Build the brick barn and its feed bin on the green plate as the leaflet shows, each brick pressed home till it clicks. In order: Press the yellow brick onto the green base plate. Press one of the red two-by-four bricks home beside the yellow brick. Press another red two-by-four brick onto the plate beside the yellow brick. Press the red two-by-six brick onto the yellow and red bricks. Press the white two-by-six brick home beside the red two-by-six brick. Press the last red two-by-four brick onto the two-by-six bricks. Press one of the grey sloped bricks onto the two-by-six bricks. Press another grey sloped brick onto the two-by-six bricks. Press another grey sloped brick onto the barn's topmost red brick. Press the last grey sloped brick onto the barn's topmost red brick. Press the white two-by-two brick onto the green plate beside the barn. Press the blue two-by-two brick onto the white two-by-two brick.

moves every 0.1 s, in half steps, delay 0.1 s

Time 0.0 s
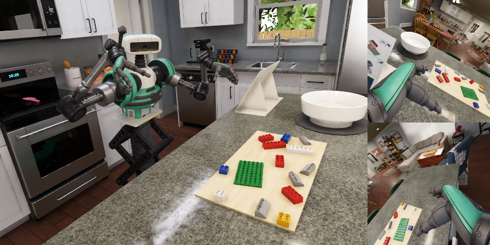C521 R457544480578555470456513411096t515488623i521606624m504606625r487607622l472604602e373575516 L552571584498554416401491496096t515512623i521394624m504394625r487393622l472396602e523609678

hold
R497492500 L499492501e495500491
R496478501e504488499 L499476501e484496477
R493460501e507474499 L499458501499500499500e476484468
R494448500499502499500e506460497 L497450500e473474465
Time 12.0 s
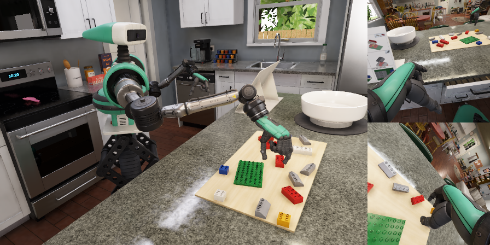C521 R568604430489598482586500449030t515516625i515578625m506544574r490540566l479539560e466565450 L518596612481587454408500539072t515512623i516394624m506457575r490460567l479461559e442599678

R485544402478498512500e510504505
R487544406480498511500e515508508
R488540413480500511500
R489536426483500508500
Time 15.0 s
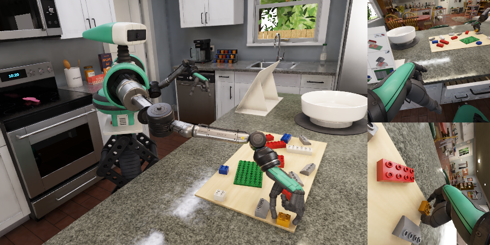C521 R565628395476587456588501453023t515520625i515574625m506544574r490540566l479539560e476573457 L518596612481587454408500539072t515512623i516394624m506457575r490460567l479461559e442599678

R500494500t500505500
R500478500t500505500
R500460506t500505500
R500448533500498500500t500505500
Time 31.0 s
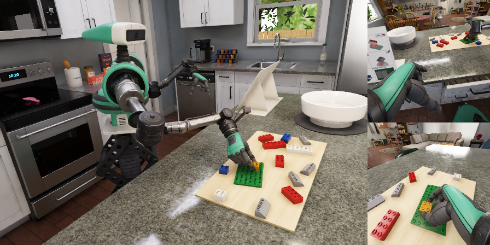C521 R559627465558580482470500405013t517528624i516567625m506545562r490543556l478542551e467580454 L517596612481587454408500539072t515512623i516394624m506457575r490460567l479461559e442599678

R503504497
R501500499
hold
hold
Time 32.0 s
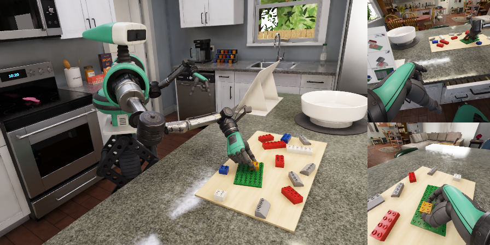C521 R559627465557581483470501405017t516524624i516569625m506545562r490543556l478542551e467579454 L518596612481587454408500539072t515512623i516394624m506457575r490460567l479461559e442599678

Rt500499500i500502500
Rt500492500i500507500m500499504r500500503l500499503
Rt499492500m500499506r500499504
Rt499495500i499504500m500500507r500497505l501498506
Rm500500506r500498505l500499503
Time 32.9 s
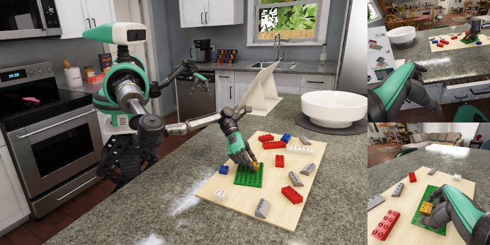C521 R559626465556581482470500405027t515517624i515576625m506544573r490541564l479539557e467583455 L518596612481587454408500539072t515512623i516394624m506457575r490460567l479461559e442599678

Rr500499501l500500501e483560526
R499500501500500500500r500499501e483562532
Re484564539
R499502501e487564545
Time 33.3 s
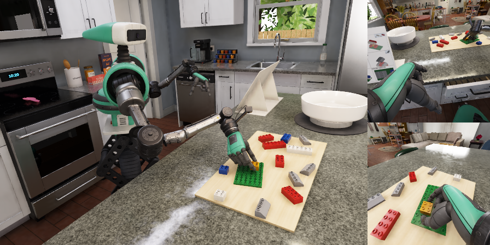C521 R559626465556581483470501405027t515517624i515576625m506544574r490540566l479539559e464595461 L518596612481587454408500539072t515512623i516394624m506457575r490460567l479461559e442599678

Re488562552
Re489558556
Re493540542
R499502501
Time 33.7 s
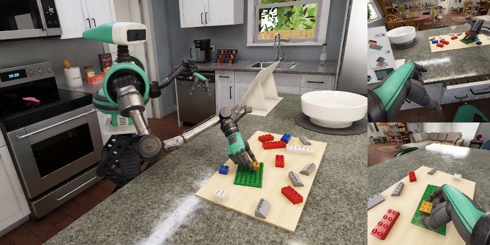C521 R559626465556581483470501405027t515517624i515576625m506544574r490540566l479539559e461608472 L518596612481587454408500539072t515512623i516394624m506457575r490460567l479461559e442599678

hold
hold
hold
R500480500t500494500i500506500
R503458494500496500500t500488500i500512500
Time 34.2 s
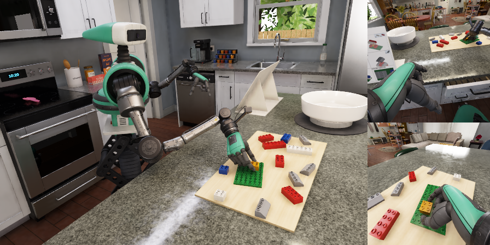C521 R559627465556581482469500405027t515517624i515576625m506544574r490540566l479539559e461610474 L518596612481587454408500539072t515512623i516394624m506457575r490460567l479461559e442599678

R514448471500488503500t500484500i500516500
R526450443501478504500t500487500i500512500
R537462419503470506500
R542476407503466506500e493460457
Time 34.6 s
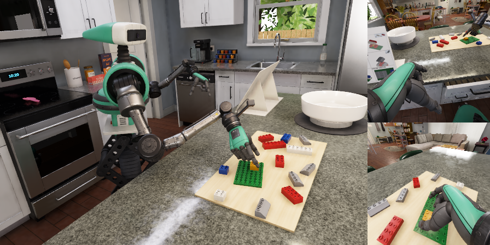C521 R562617459556582487478500403050t515502624i515592625m506544574r490540566l479539559e462606470 L518596612481587454408500539072t515512623i516394624m506457575r490460567l479461559e442599678

R543488403500464506500e493460460
R543496403500464506500e500462467
R540506408500464506500e507466475
R537510414498468504500e513468482
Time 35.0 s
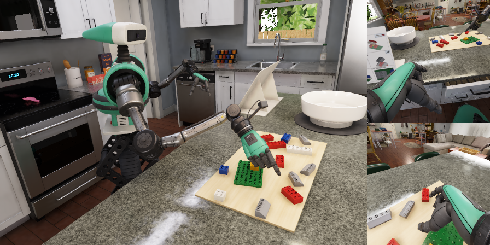C521 R571615439553585502503500400054t515499624i515593625m506544574r490540566l479539559e462598462 L518596612481587454408500539072t515512623i516394624m506457575r490460567l479461559e442599678

R532514426498474504500e517470489
R525514441500478503500
R517512460499486501500
R511508474499492501500
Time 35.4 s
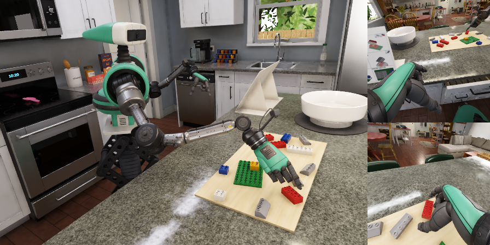C521 R578617425549586511522500402054t515499624i515594625m506544574r490540566l479539559e466592460 L518596612481587454408500539072t515512623i516394624m506457575r490460567l479461559e442599678

R505504487500496500500
hold
hold
hold
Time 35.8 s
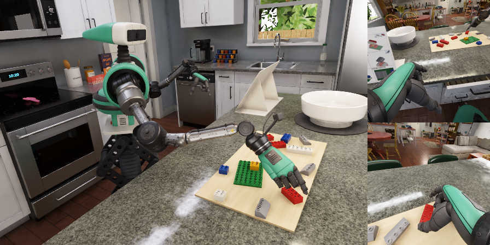C521 R580619421548587514528500404054t515499624i515594625m506544574r490540566l479539559e467590460 L518596612481587454408500539072t515512623i516394624m506457575r490460567l479461559e442599678

hold
R494514500500498500500
R490528498499496501500
R492536497
R496536498500498500500
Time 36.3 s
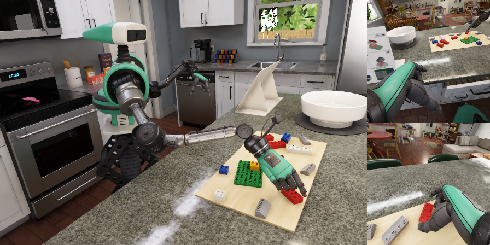C521 R579622421548587515529500404054t515499624i515594625m506544574r490540566l479539559e466591460 L518596612481587454408500539072t515512623i516394624m506457575r490460567l479461559e442599678

R499530501
R499520501
R500508500
R500502500
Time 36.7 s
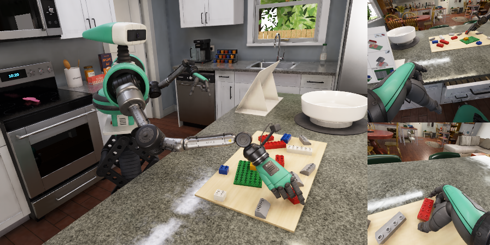C521 R578628421547587515530500405054t515499624i515594625m506544574r490540566l479539559e465593461 L518596612481587454408500539072t515512623i516394624m506457575r490460567l479461559e442599678

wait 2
Rt500507500i500495500
hold
Rt500507500i500495500
Rt500506500i500495500
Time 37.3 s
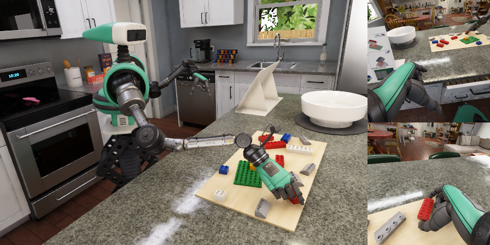C521 R578628421547587515530500405050t515503624i515591625m506544574r490540566l479539559e465594461 L518596612481587454408500539072t515512623i516394624m506457575r490460567l479461559e442599678

Rt500506500i500495500
Rt500506500i500495500
Rt500501500i500499500
Rt501517499i501483499m500500499r500501499l500500499
Rt503534494i504466494m500500497r500500497l500500498
Rt504546487i505455487l501500497
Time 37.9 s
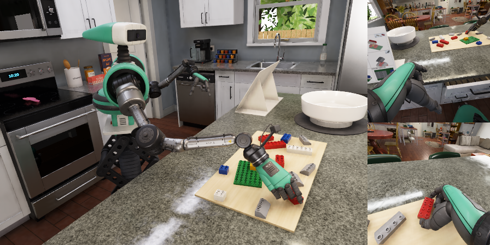C521 R578628421547587515530500405038t515511624i515584625m506544573r490540565l479539559e465594461 L518596612481587454408500539072t515512623i516394624m506457575r490460567l479461559e442599678

Rm500500497r500500497
Rt505546486i506454486m500500497r500500497l501501497
R499490499t504546486i508454486m500500497r500500497
R500470500m500500497r500500497l500500498
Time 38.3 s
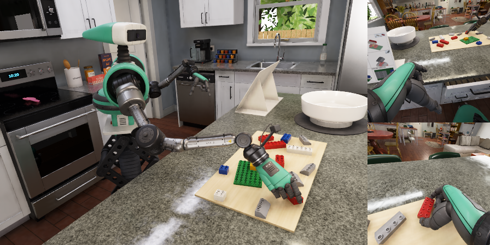C521 R578628421547587515530500405036t516512625i513584625m506544569r490540561l479539555e465594461 L518596612481587454408500539072t515512623i516394624m506457575r490460567l479461559e442599678

R497450511500494500500t502545485m500500497r500500497l500500498
R490440531499484499500
R484446550500474500500m500500497r500501498l500501498
R479462563500468500500
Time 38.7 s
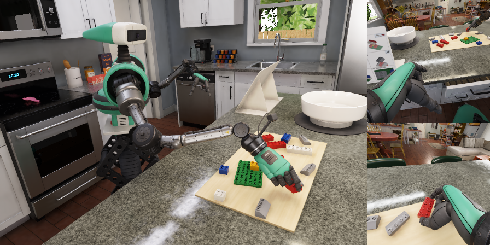C521 R577618425547587518537499407036t515513624i512585625m506544566r491540558l479540553e463592458 L518596612481587454408500539072t515512623i516394624m506457575r490460567l479461559e442599678

R479476571500464500500e461500484
R476486574501462501500t502543486i508451485m500501498r499501499l500501499
R476490574501460501500
R477494573501460501500
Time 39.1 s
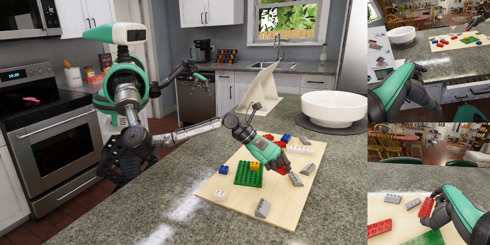C521 R571613440540587529560499420036t515514624i514585625m506545563r490541557l479541551e455592455 L518596612481587454408500539072t515512623i516394624m506457575r490460567l479461559e442600678

R477498573500460500500r500501499l500501500
R477502573500462500500
R476504571501462501500
R476508571501462501500e483504499
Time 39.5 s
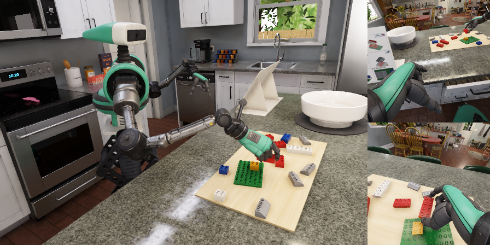C521 R566613456530587539580499440036t512514624i517586625m506545563r490542556l478542551e450594456 L518596612481587454408500539072t515512623i516394624m506457575r490460567l479461559e442600678

R478514570501462501500
R478516567501464501500t507542487r500501499
R481522556501470501500
R489532541501478499500t508542486
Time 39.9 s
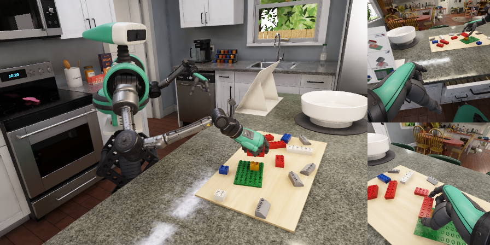C521 R560616470518587546593500463036t512514624i517586625m506545563r490543556l478542551e447596456 L518596612481587454408500539072t515512623i516394624m506457575r490460567l479461559e442599678

R492536524501488499500
R497532508
R499520501
hold
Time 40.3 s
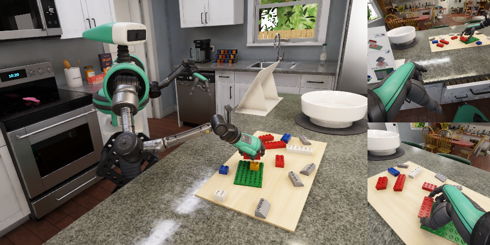C521 R559623475515587547595500470036t514514624i517585625m506545563r490543556l478542551e445599458 L518596612481587454408500539072t515512623i516394624m506457575r490460567l479461559e442599678

hold
Rt506543486
hold
hold
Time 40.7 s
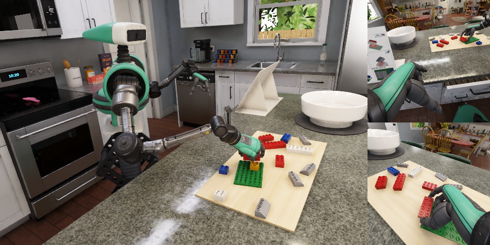C521 R559623475515587548595500470036t515514624i517585625m506545563r490543556l478542551e445599458 L518596612481587454408500539072t515512623i516394624m506457575r490460567l479461559e442599678

R496502490501502501500
R492506483503506503500
R492508483503506503500
R493508487503504503500t506543486
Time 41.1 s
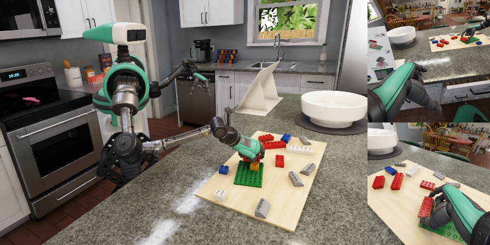C521 R558624473516586548595501467036t515514624i517585625m506545563r490543556l478542551e444599458 L518596612481587454408500539072t515512623i516394624m506457575r490460567l479461559e442599678

R496508493
R500508497
R500506500
R500504500
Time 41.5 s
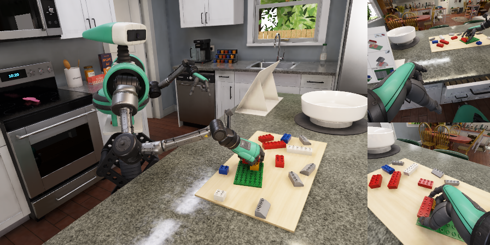C521 R558626471515586549594502466036t517514624i517585625m506545563r490543556l478542551e444600458 L518596612481587454408500539072t515512623i516394624m506457575r490460567l479461559e442599678

hold
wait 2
R500500500500500497500
R499500501500498497500
R497500500499496499500
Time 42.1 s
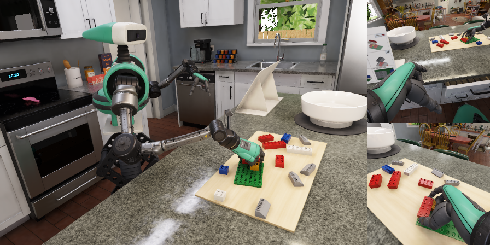C521 R557626471516586549594501467036t517514624i517585625m506545563r490543556l478542551e444600458 L518596612481587454408500539072t515512623i516394624m506457575r490460567l479461559e442599678

hold
R500502500
R500502500501500499500
R500502500
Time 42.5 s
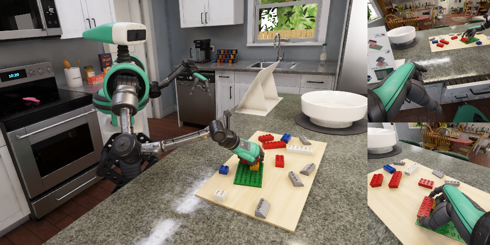C521 R557626471516586549595501468036t517514624i517585625m506545563r490543556l478542551e443600458 L518596612481587454408500539072t515512623i516394624m506457575r490460567l479461559e442599678

R500502500500500500500
hold
hold
R500510500
R500520500
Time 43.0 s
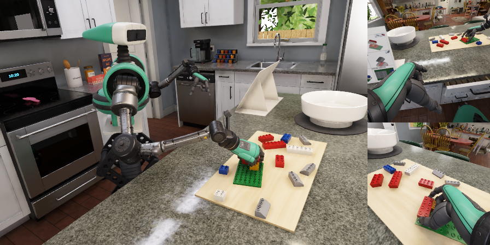C521 R557626471516586549595500469036t517514624i517585625m506545563r490543556l478542551e443600459 L518596612481587454408500539072t515512623i516394624m506457575r490460567l479461559e442599678

R501526501500500503500
R501532501501500507500
R503536503501500510500t501544486i502453486
R503538506501500510500
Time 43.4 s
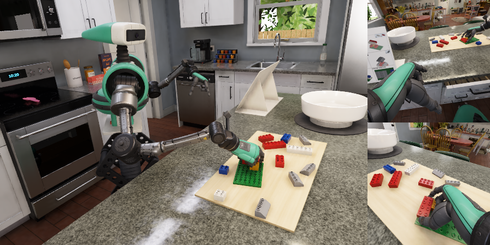C521 R557627471516586549595500469036t519514624i518585625m506545563r490543556l478542551e444600459 L517596612481587454408500539072t515512623i516394624m506457575r490460567l479461559e442599678

R501532507500500506500
R501532507500498500500
R500532506497498494500
R497532503495498491500
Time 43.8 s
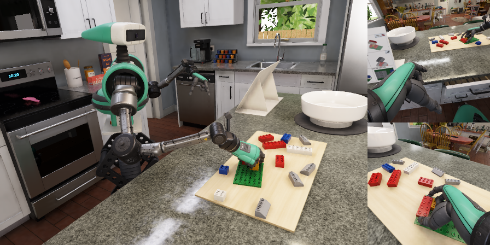C521 R557628471516585550595501468037t520513624i522585625m506545563r490543556l478542551e444601459 L517596612481587454408500539072t515512623i516394624m506457575r490460567l479461559e442599678

R499532501
hold
R503530506500500508500
R504526507502500511500
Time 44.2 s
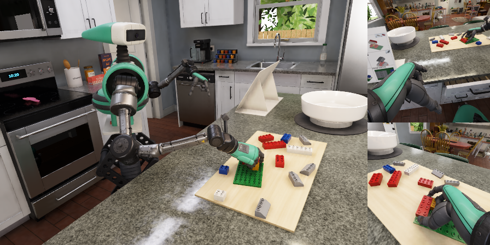C521 R557628470519585548595496469036t522514624i522585625m506545563r490543556l478542551e442602460 L517596612481587454408500539072t515512623i516394624m506457575r490460567l479461559e442599678

R504518507
R503508506497498503500
R501502504
R501496504
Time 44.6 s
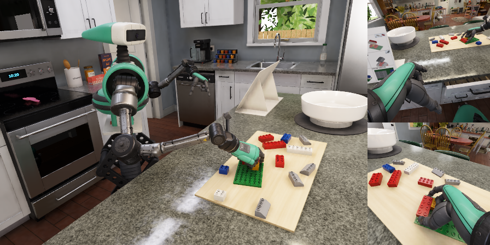C521 R557628471516585550595500468036t520514624i522585625m506545563r490543556l478542551e443601459 L518596612481587454408500539072t515512623i516394624m506457575r490460567l479461559e442600678

R500496503500500500500
hold
Rt504544486
hold
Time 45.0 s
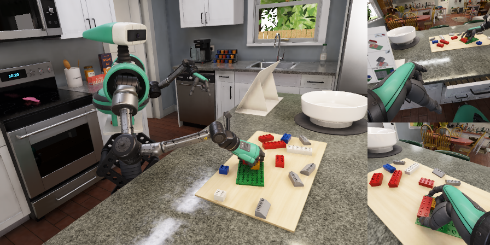C521 R557627471516586549595500468036t517514624i522585625m506545563r490543556l478542551e443601459 L518596612481587454408500539072t515512623i516394624m506457575r490460567l479461559e442599678

hold
hold
Rt502523496i497475497
R501498499t499500500i500500501
Rt500499500i501501500
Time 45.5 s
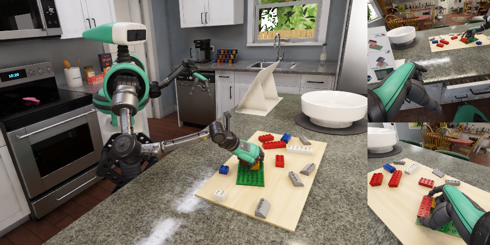C521 R557627471516586549595500469036t517514624i522585625m506545563r490543556l478542551e443601459 L518596612481587454408500539072t515512623i516394624m506457575r490460567l479461559e442599678

Rt500499500i502501500
Rt501499500i501501500
Rt500498500i500502500
Rt499490500i497508500m500499504r500499504l501498502
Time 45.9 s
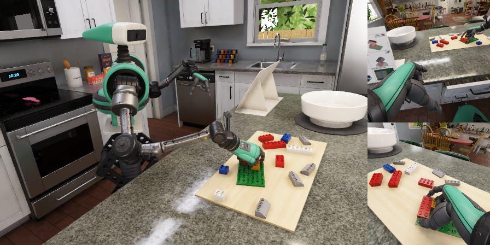C521 R557627471516586549595500469041t517511624i523588626m506545563r490543556l478542551e443601459 L518596612481587454408500539072t515512623i516394624m506457575r490460567l479461559e442599678

Rt499489500i495509500m500499506l500499503
Rt499492500i494505500m500500506r500498507l501498505
R499496501t499496500i495501500m500500506l500499504 L503498500500502500500
R499480501i497498500m500500505r500500503e500488492 L520494504500504500500
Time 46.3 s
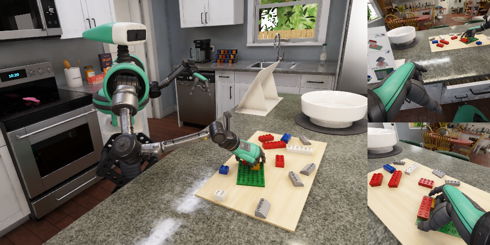C521 R557627471516586549595500469055t516501624i518597626m506544569r490541561l479540555e443601459 L518596612481587454408500539072t515512623i516394624m506457575r490460567l479461559e442599678

R501462501500498500500i499497500m500499504r500500502l500500502 L539488507500508500500
R510456502493490501500i499498500r500500502 L566484512500514500500
R518460502486480502500m500500502l500500502 L589480516501518499500
R521474502483474502500r500500502 L601484518501520499500
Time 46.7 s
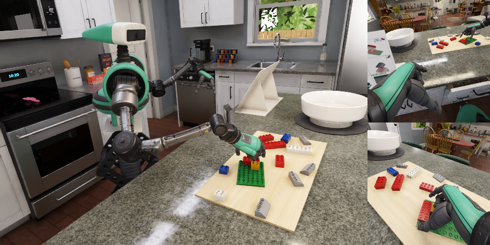C521 R558619471513588546596499473054t515499624i515594626m506543573r490541564l478540558e445597457 L528593614477587456411500546072t515512623i516394624m506457575r490460567l479461559e450597675

R521484502481472504500r500499501 L604492518500520500500
R523490501480470502500l501500501 L598500518500520500500
R523490501479470501500 L591506516501518499500
R521494502479470501500 L577510513501514499500
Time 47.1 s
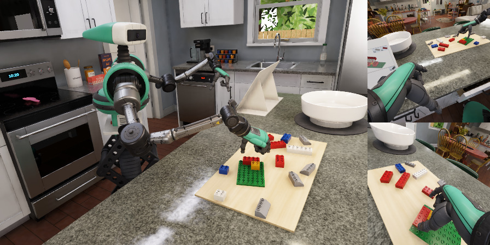C521 R563616472503594535600499495055t515499625i515594626m506544575r490540566l479539559e454589453 L550592618470586460420499559072t515512623i516394624m506457575r490460567l479461559e469587665

R521494502479470501500 L562512511500510497500
R521494502479470498500 L542512507500508497500
R520496504480470496500 L527508505501506499500
R520498504480468494500 L514502503
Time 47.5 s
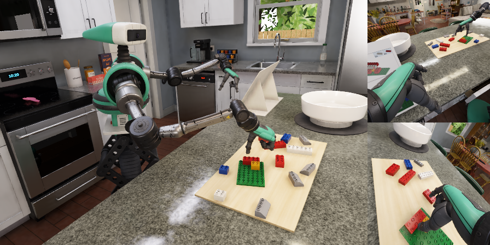C521 R567616472497598519598500518055t515499625i515594626m506544575r490540566l479540560e462584454 L561594620467586462425500566072t515512623i516394624m506457575r490460567l479461559e480575655

R520498504480468494500
R520500504480470494500
R520500504479470492500
R520500504481470491500
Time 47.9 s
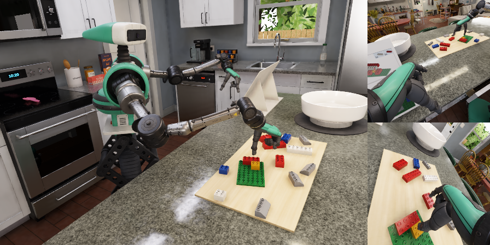C521 R572616472499600504591499541055t515499625i515594626m506544575r490540566l479540560e469583457 L563595620467587463425500566072t515512623i516394624m506457575r490460567l479461559e481573653

R520500504482470489500
R518502502483470488500
R517502503483468488500
R518502502484468485500
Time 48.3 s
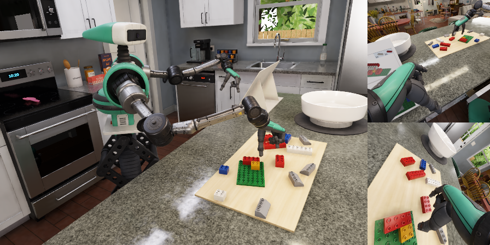C521 R577616472507599491580499560055t515499625i515594626m506544575r490540566l479540560e473584460 L563595620467587463425500566072t515512623i516394624m506457575r490460567l479461559e481573653

R518504502484470485500
R518506502485470484500
R518506502486470485500
R517506501488470484500
